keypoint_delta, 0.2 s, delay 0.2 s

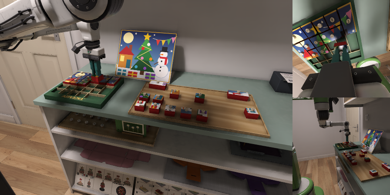R -242 360 818, 0 100 -1, 90 -1 -44, 12. Base. Camera 467, 0 52 85, 100 0 0

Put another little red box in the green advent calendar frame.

R465509512506499492489499509 B500500500
